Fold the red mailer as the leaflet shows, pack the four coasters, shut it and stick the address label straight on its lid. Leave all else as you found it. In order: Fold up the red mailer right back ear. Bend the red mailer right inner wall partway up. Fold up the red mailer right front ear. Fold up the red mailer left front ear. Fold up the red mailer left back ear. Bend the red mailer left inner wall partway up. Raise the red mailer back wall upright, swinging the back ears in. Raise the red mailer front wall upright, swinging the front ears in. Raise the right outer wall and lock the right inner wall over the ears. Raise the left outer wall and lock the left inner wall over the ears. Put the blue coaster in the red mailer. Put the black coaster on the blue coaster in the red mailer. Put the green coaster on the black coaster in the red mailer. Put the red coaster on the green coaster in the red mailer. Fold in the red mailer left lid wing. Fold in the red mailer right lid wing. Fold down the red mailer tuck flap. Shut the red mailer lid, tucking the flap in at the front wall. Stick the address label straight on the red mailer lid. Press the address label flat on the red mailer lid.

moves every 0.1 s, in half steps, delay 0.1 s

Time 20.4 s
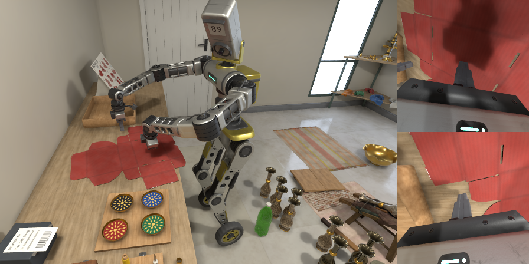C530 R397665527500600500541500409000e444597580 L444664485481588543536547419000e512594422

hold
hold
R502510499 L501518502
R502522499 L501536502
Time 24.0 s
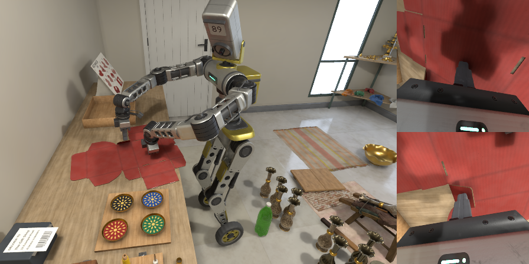C530 R411663498494600498541500409000e448596562 L444671485480588543536548420000e510595423

R501542494
R497528500
R497514502
R492480512
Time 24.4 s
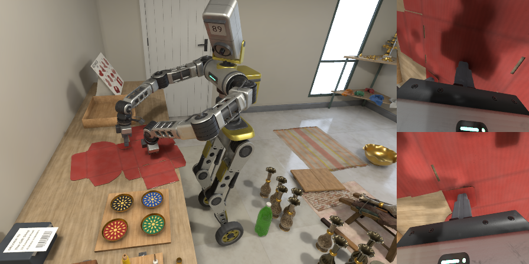C530 R411669496494600497541499409000e450600559 L444670485480588543535547419000e510595423

R486442524
R476426544
R471440566
R472470584500500500500
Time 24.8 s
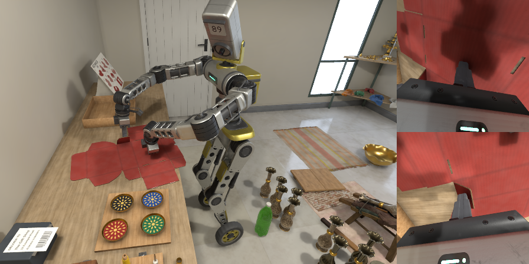C530 R408658503494600497541500409000e446595566 L444671485480588543536547420000e510595423

R484500592
R502522593500500503500
R516532592
R524534591500500503500
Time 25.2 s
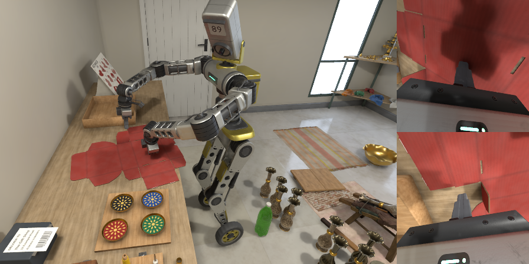C530 R407658523492600496541500409000e443593586 L444671485481588543536547419000e510595423

R524536591498500504500
R524536591
R525536590498500501500
R525534590498500504500
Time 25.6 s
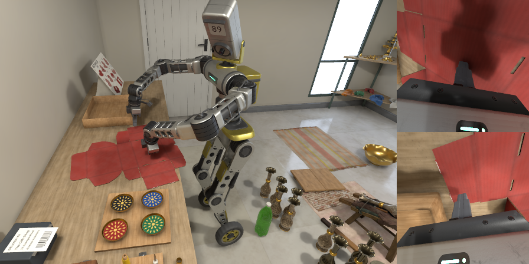C530 R412666543489599495541500409000e446595608 L444671485481588543536547419000e510595423

R523534584
R514526550
R506518511500500500500
R503510488
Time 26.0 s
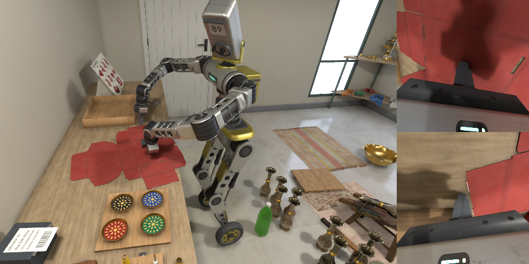C530 R417671557487599494541500409000e453597623 L444670485480588543536547419000e510595423

R507506479
R507498477
R504486482
R503470485
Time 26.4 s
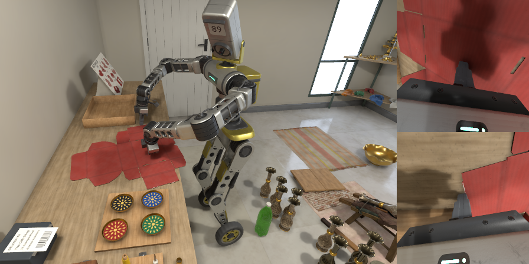C530 R418671555487599495540501409000e452597622 L444671485481588543536547419000e510595423

R507458479
R513452464
R520450448
R532464421e476488450
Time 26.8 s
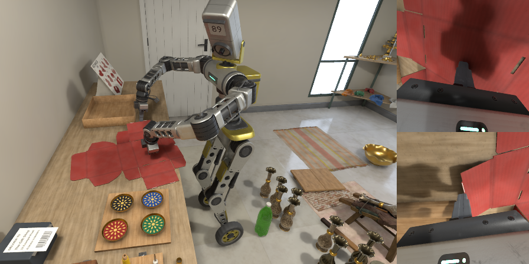C530 R419661552486599496540502408000e452594621 L444670485481588543536547419000e510595423

R541484404e471494431
R533504425
R515518468
hold
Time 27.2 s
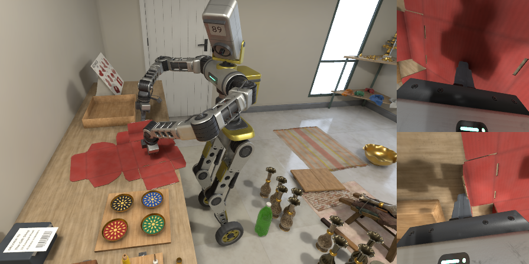C530 R425657538487599495541501409000e447592611 L444671484480588543536547419000e510595423

hold
R534506517
R567514536
R580520543
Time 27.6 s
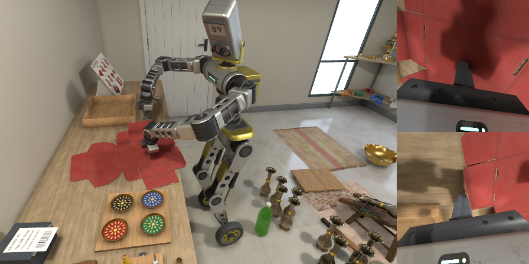C530 R430658540487599494541500409000e447592612 L444671484481588543536547419000e510595423

R575528537
R562550520
R545568505
R523554497
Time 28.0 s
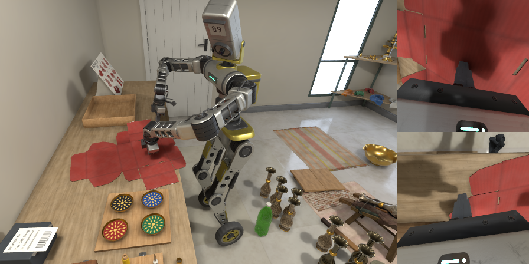C530 R445667546487599494541500409000e451596620 L444671485480588543536547419000e510595423

R508528494
R504510489
R506506482
R506498482
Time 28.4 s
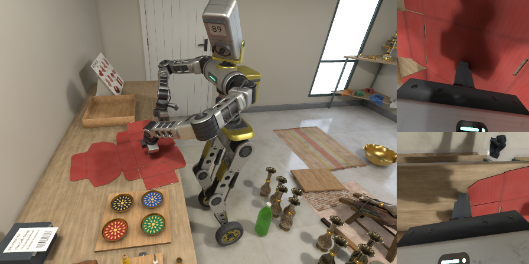C530 R448671546486599495540501409000e451599618 L444671485480588543536547419000e510595423

R504486486
R505470483499498496500
R507458477499498493500
R511450466499498493500
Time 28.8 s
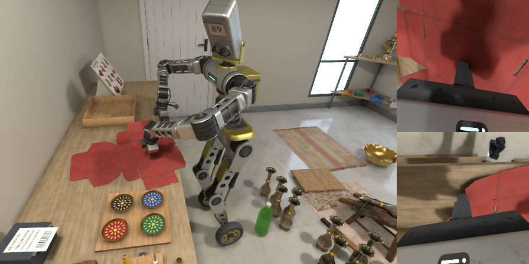C530 R449667544488599497540502409000e450598616 L444670485480588543536547419000e510595423

R516448452499500493500
R527456430500500490500
R533474413500500490500e475490410
R538508403499500493500 L503516508
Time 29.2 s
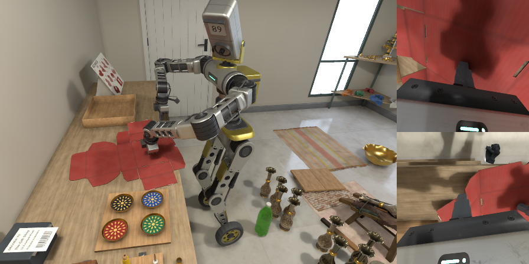C530 R453656534493600499541501409000e446594608 L444670484480588542536547419000e510595423

R536542410501500492500
R526554433501500492500
R516560459501500494500
R508554481500500497500
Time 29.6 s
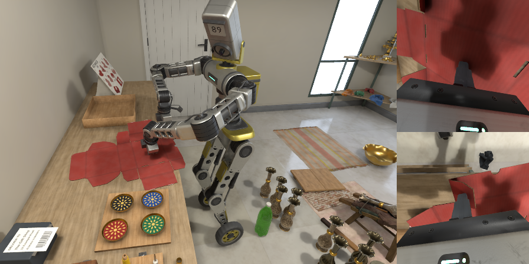C530 R460664517499600500541501409000e444598588 L444670484480588543536547419000e510595423

R501540494
R498526501
R493516498498500497500
R475498481487500493500
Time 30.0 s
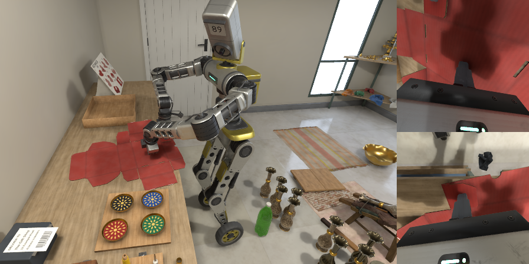C530 R461670516499600499541500409000e445602585 L444670484480588542535547419000e510595423

R456478461473500488500
R449476449466500486500
R461484451466500483500 L508510504
R466494450468500485500 L531484488e525482480
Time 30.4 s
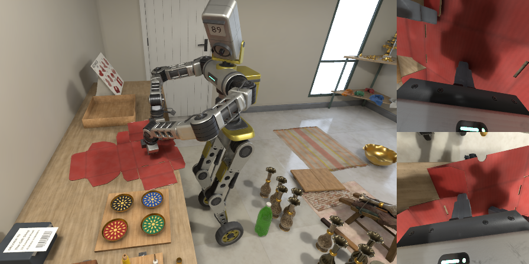C530 R453666508509598480540478411000e445603590 L444670484480588543536547419000e510595423

R462500449467500488500 L559458468498500497500e551462462
R452512443471500490500 L567454449488500494500e553450463
R444526445480500491500 L568472444478500489500e542456472
R460526465489500496500 L561490444473500486500
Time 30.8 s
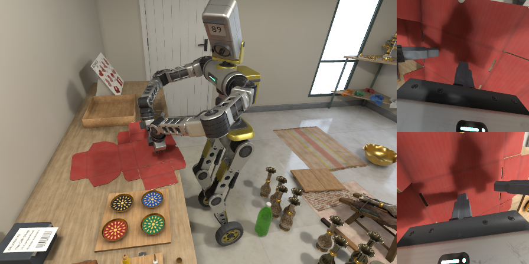C530 R444667496518590460537456418000e446608590 L456663477483591537537541417000e518588417

R486518488 L556500445470500485500
R500516500 L555502447469500486500
R501520502 L552504446469500486500
R501522502 L558510444470500485500
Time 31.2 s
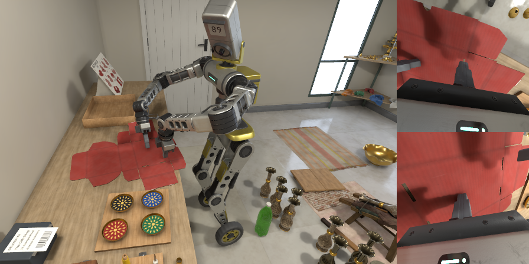C530 R440670493519588456537452420000e447611586 L468663465492598516540518410000e524582414

L566516445473500486500
L575534453483500491500
L577546465
L551534480
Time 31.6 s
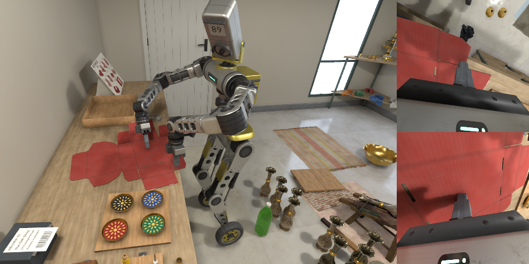C530 R440670493519588456537452420000e447612586 L484668454500600500541500409000e530581412

hold
hold
hold
hold
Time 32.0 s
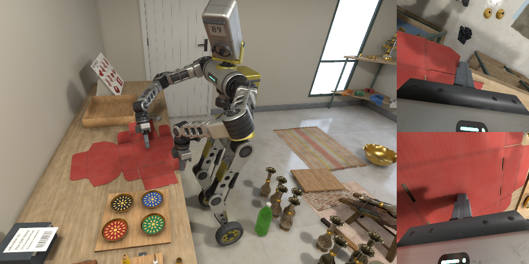C530 R440670493519588456537452420000e447612586 L488671453500600500541500409000e536583410

hold
L496502498
hold
L498502497
hold
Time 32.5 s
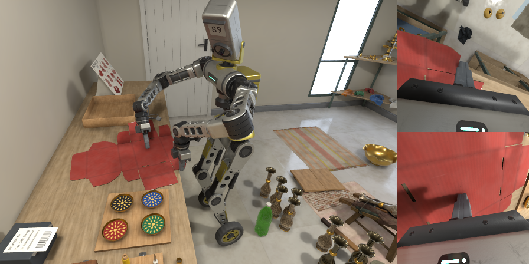C530 R440670493519588456537452420000e447612586 L488671453500600500541500409000e536583410

hold
L497502500
L496506495500502500500
L496512488500506500500
L494512489500506500500
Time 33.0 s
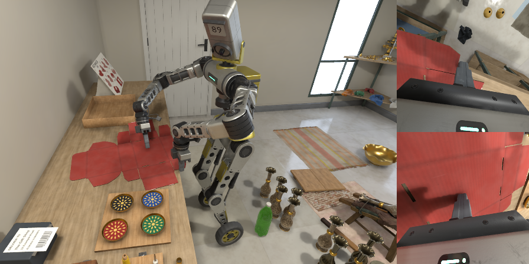C530 R440670493519588456537452420000e447612586 L487671452500600500540500408000e536583410

L491506505
L490500510
L490490510
L495476507
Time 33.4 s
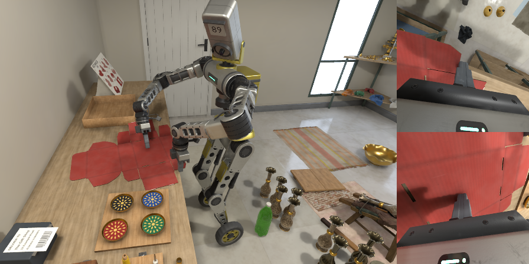C530 R440670493519588456537452420000e447612586 L486672452500600500538500408000e534584410

L494464512
L489454522
L485448535
L475452555503502500500
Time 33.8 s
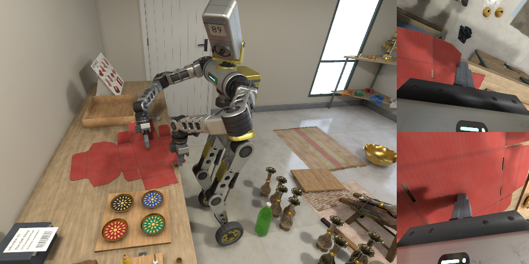C530 R440670493519588456537452420000e447612586 L485663455500600499538499408000e535581410

L466464576
R504520499 L461490589
L463516588e410504544
L469536573e419512546
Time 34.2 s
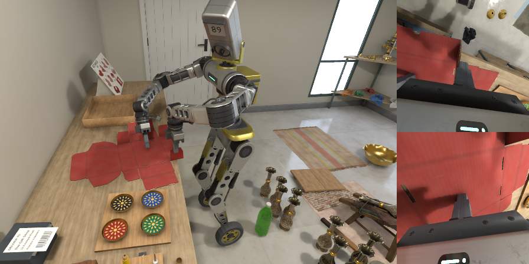C530 R440670493519588456537452420000e447612586 L479657471500600499537499407000e522578415

L477556551
L487560528
L495548509
L497534500
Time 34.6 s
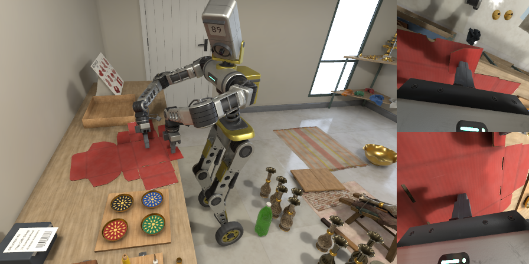C530 R440670493519588456537452420000e447612586 L475668481500600500537500407000e508583424

L499520498
L501494492
L507454479
L515424458
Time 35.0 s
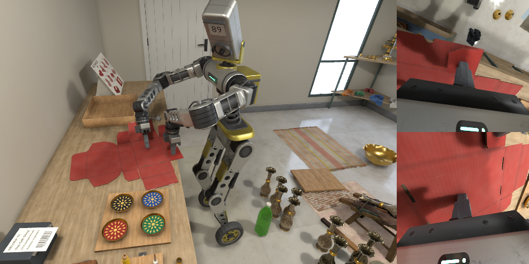C530 R440670493519588456537452420000e447612586 L475668480500600500538500407000e508584424

L528428432
L515460416
L483494411e553494476
L451518416e515502493
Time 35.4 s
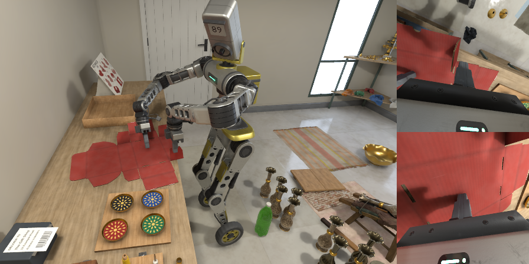C530 R440670493519588456537452420000e447612586 L478656465499600500537500407000e523577415

L429528426
L418532432
L415534435
L415534435
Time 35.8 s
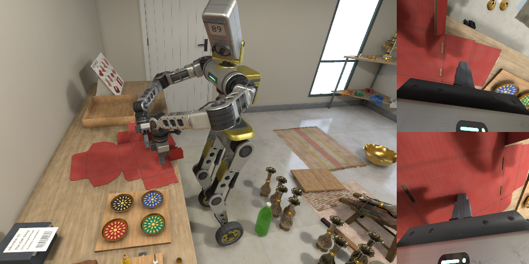C530 R440670493519588456537452420000e448611586 L463661449500600500537500407000e522579415

L413534436
L413534436
L412534434
L432526449
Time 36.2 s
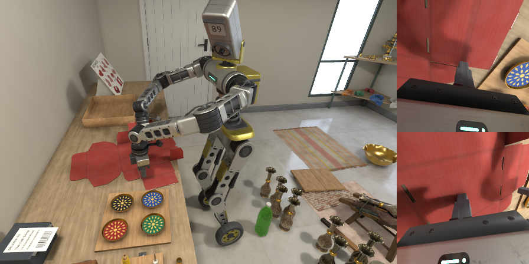C530 R440670493519588456537452420000e448611586 L445668435500600500537500407000e512586421

L467514478
hold
hold
hold
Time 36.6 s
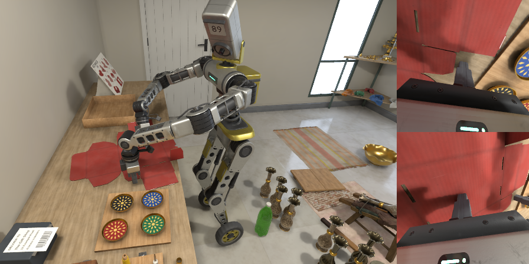C530 R440670493519588456537452420000e448611586 L439671430500600500537500407000e506590426

hold
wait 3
L498510504500498500500
L499514508
L496512514
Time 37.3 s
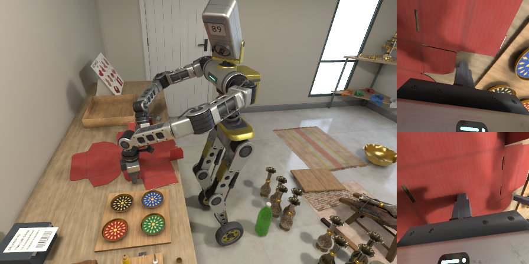C530 R440670493519588456537452420000e448611586 L438671431500600500538500407000e506590426

L491506517
L491496517
L493486511
L493470513
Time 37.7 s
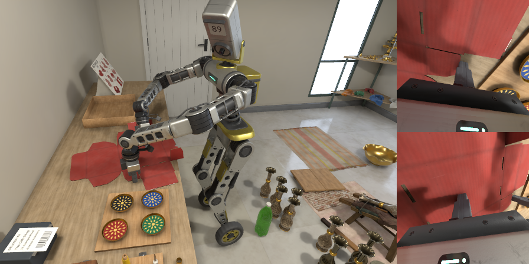C530 R440670493519588456537452420000e447611586 L438672433500600499538499408000e505591427

L491460520
L485452532e491468505
L479450547
L470458572
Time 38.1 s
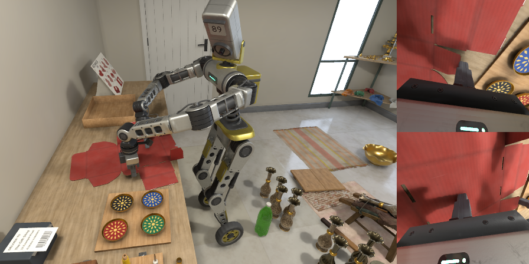C530 R440670493519588456537453420000e447611586 L437663435500600498539499408000e504586427

L462476591
L459506594
L464526580
L472548561
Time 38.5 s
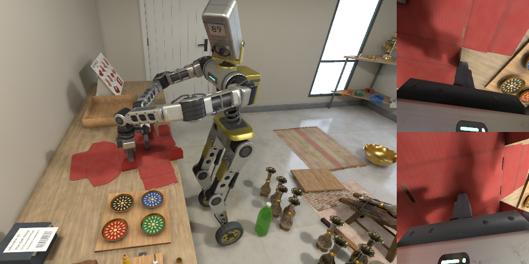C530 R440670493519588456536452420000e447611586 L430657452500600499538500408000e497583435

L481562541
L491556517
L497542502
L498526497
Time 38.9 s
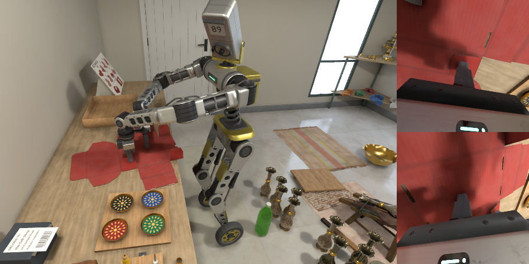C530 R440670493519588456536452420000e447611586 L426668462500600500538500408000e491590443

L501514494
R504520499503500498500 L503478485
L509438470
L519424447
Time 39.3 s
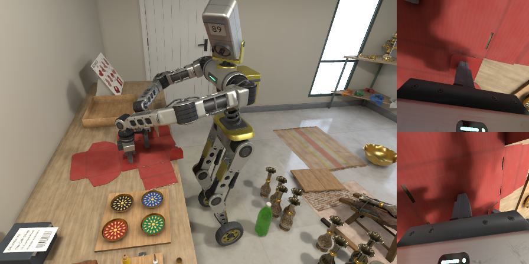C530 R440670493519588456536452420000e447611586 L426668461500600500538500408000e492590442

L532440428
L549472420498500501500e562468436
L564498423497500505500e569478433
L579514435496500508500e583484431
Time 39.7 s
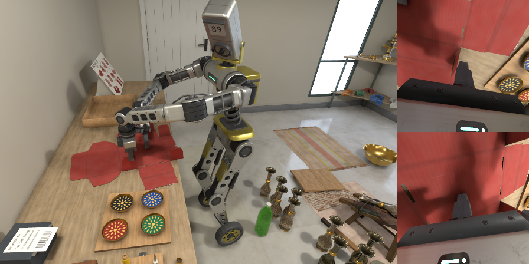C530 R440670493519588456536452420000e447612586 L433655447499600499538500408000e501581430

L587518446496500511500e597490433
L590520452494500512500
L582518455496500511500
L550514473498500507500
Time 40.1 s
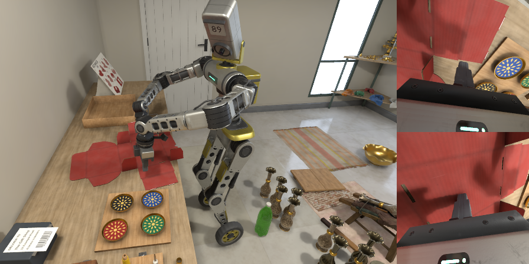C530 R440670493519588456536452420000e447611586 L452658434490599495538500408000e522579415

L515506490
hold
hold
L536512494502500496500
